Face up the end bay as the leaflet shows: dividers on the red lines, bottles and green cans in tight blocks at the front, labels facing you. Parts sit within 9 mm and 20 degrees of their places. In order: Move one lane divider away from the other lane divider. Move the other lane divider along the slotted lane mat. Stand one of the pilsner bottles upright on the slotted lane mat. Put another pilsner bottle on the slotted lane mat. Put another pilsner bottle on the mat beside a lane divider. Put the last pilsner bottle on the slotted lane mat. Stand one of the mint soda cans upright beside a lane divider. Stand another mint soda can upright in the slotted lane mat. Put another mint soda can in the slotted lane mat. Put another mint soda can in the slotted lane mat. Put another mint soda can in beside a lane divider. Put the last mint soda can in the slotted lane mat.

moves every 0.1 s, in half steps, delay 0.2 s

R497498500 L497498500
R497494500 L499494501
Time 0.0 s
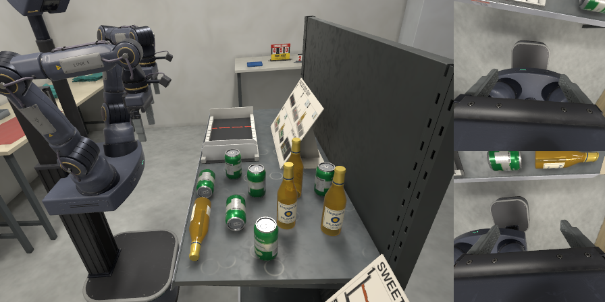C530 R431593440500600500503500400110e353540429 L418592518500600500503500400110e365537575

R499480501e500482500 L499480501e500482500
R499462501e500464500 L499464501e500464500
R497452500e500456500 L496452502e500456500
R497452500e500458500 L496454502e500458500
R499460501e500460500 L497462500e500460500
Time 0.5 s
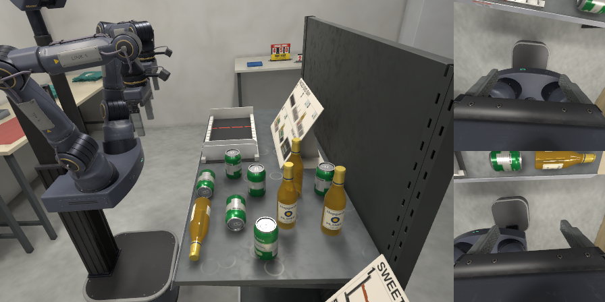C530 R431587440500600500503500400110e354536429 L418586518500600500503500400110e365534575

R499474501e500466500 L499474501e500466500
hold
hold
hold
hold
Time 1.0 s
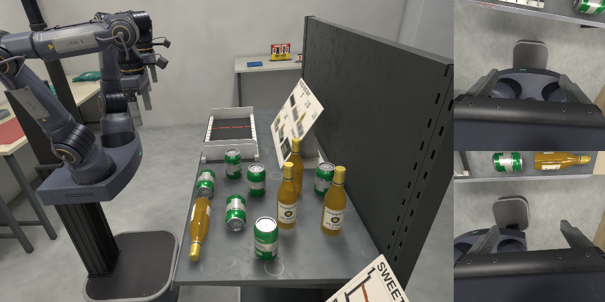C530 R431581440500600500503500400110e354527429 L418580518500600500503500400110e365525575

L497498500
B502499500
B508493499
B516486497
B525478496
B533471495
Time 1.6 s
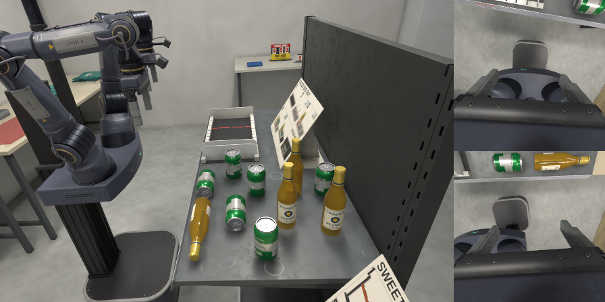C530 R431580439500600500503500400110e355527428 L419579517500600500503500400110e366525574

B540465494
B544461493
B547458493
B549457493
B547459493
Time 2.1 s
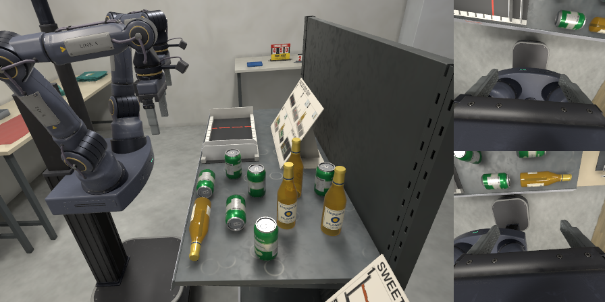C530 R449580421500600500501500400110e372527412 L438580500500600500501500400110e386525558

B546460493
B541464494
B536469495
B528476496
B519483497
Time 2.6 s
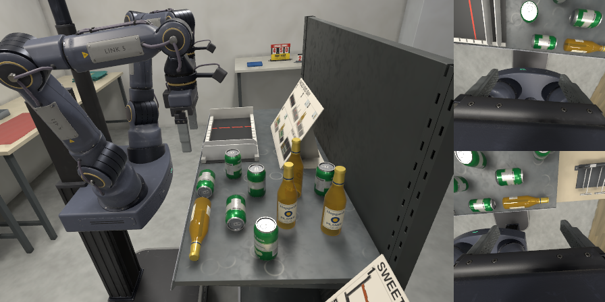C530 R473581397500600500498500400110e395527390 L464580475500600500498500400110e413525535

B510491498
hold
R496498504
hold
hold
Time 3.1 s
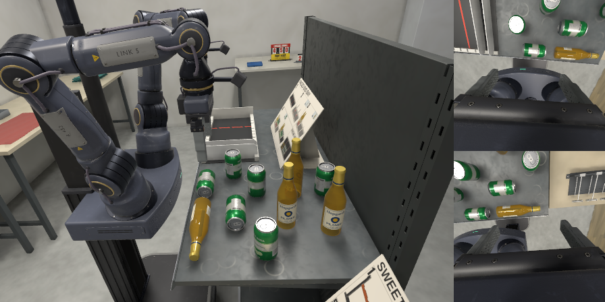C530 R481580388500600500497500400110e403527382 L473579466500600500497500400110e423525527

hold
hold
hold
R485508484 L502516518500500500460
R471518460 L507538536500500500460
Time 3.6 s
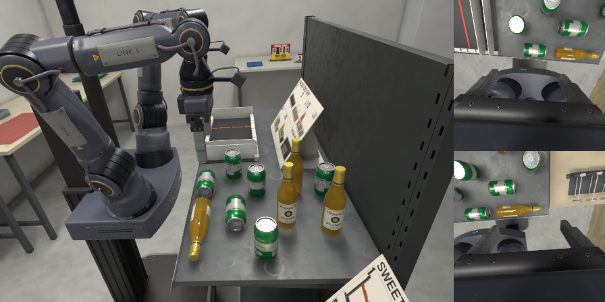C530 R481581388500600500497500400110e403527382 L473580467500600500497500400110e423525527

R456528438 L514560556500500500460
R444534422 L519574571500500500460
R438538414 L521582578500500500460
R438540408 L522586582499500499460
R437542405 L524588584500500497462
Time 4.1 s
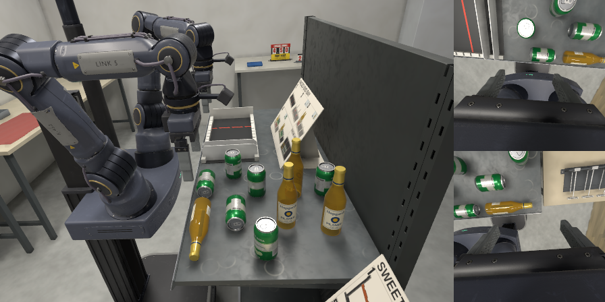C530 R473587375500600500497500400110e395527385 L476592478499600500497500400079e420526532

R437540405 L524588581
R442536415 L524588581
R451532429 L525588582
R466524448 L525588585
R479514467 L524588584
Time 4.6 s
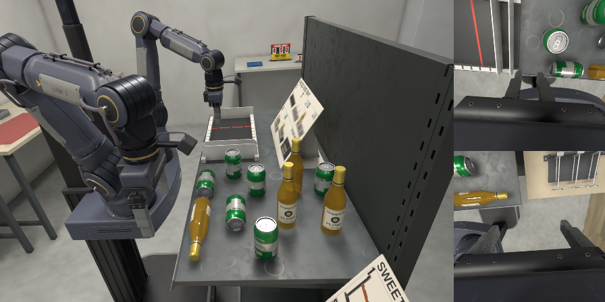C530 R456598350500600501497501400110e390527390 L483616500500600500497500400027e420527535

R485506481 L522580577
R490504488 L519568566
L512550549
L508530529
L502512513
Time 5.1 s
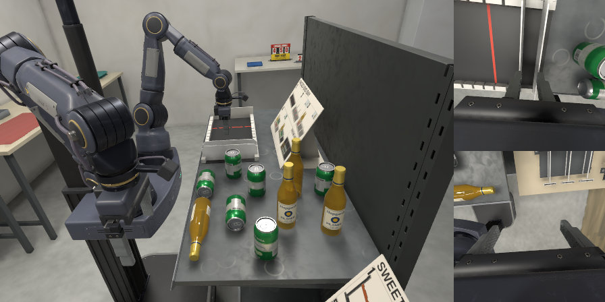C530 R450602341500600500497500400110e391527390 L489639521500600500497500400027e432528532

hold
hold
L500498500
hold
hold
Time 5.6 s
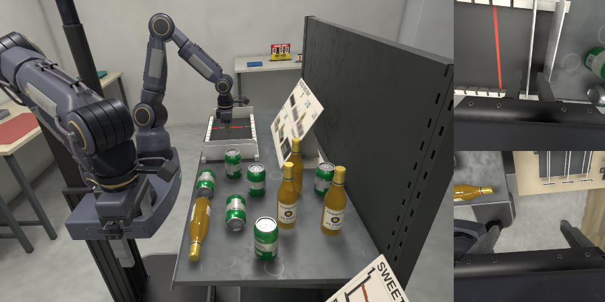C530 R450602341500600500497500400110e391527390 L490643525500600500497500400027e435529532

R497498500
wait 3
L497516500
L497534500
L499544501
L500544500
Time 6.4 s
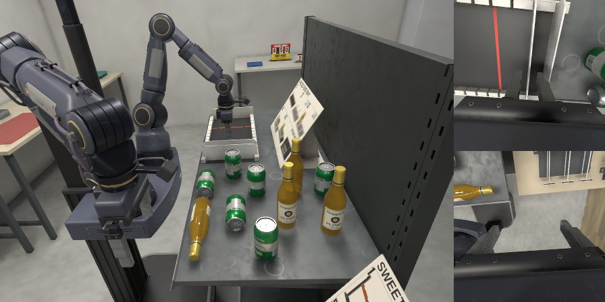C530 R450602341500600500497500400110e391527390 L490644524500600500497500400027e436529532

L500536500
L497526500
L496514502
L497504500500500500500
hold
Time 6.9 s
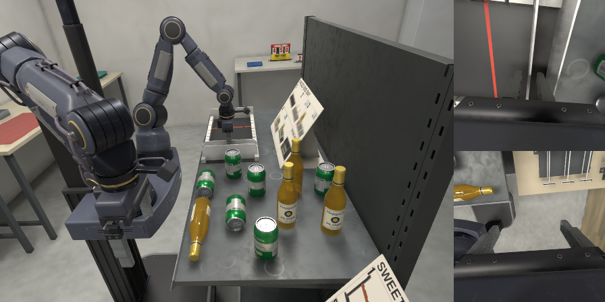C530 R450602341500600500497500400110e391527390 L490655524500600500497500400027e445532530

L500498500500500500474
L499498501
hold
hold
hold
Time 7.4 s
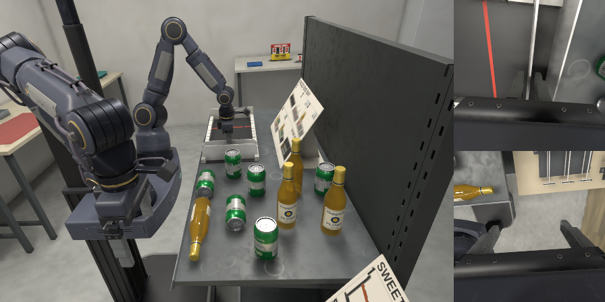C530 R450602341500600500497500400110e391527390 L490655524500600500497500400011e446532530

hold
hold
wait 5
L497476500
L497454503
R496498502 L498446509
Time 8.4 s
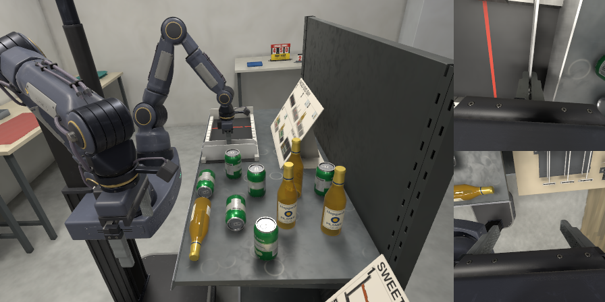C530 R450602341500600500497500400110e391527390 L490655525500600500497500400002e446532530

L498450520
L502464545
L502484572
L502494599500498497500
L501496615
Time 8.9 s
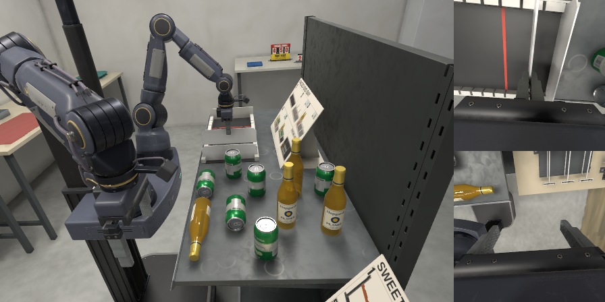C530 R450602341500600500497500400110e391527390 L490643532500600500497500400002e435529533

L502496623500500497500
L502498623
L502498623503500497500
L502496623501500496500
L502496626
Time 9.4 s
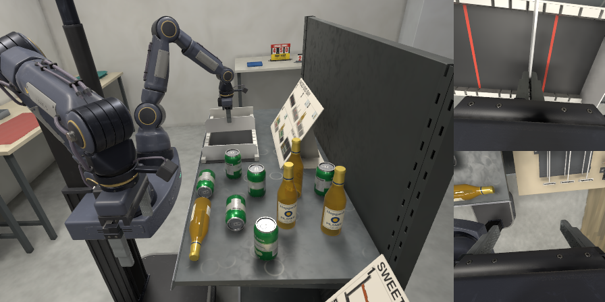C530 R450602341500600500497500400110e391527390 L491642563502600499498499400002e435531540

L503498616500500497500
L502500599
L501504576
L501514547
L500522521501500499500
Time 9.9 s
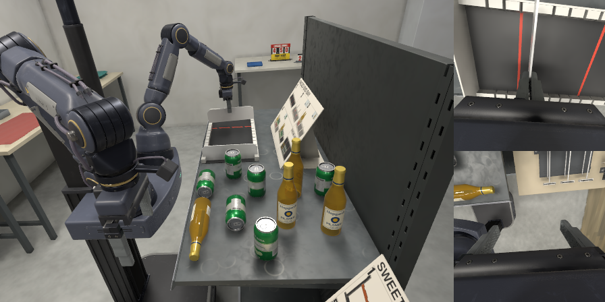C530 R450602341500600500497500400110e391527390 L492642593504600499498499400002e442538549

L499516507
hold
hold
hold
hold
hold
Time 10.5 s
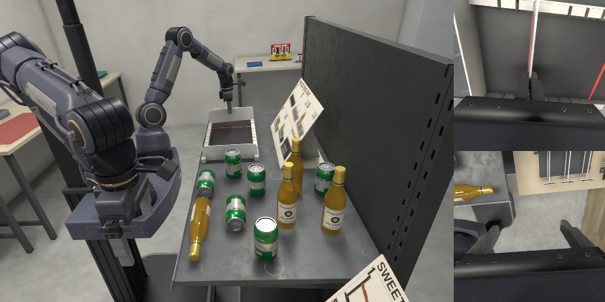C530 R450602341500600500497500400110e391527390 L492646598505600500498500400002e446542552

L499498499
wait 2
L499508499
L499518499
L497520497
L496516499
L490508499
L486504501
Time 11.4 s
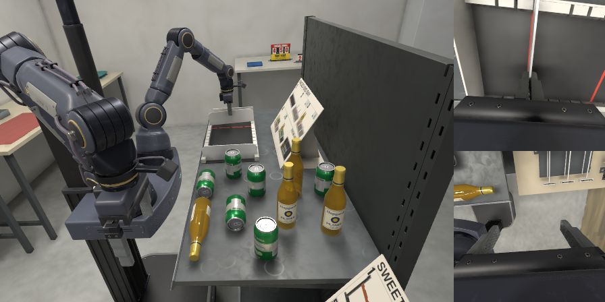C530 R450602341500600500497500400110e391527390 L492649598505600500498500400002e447543553

L490504499500500503500
L494508500500500506500
L497512500500500508500
L497514500500498508500
L499514499
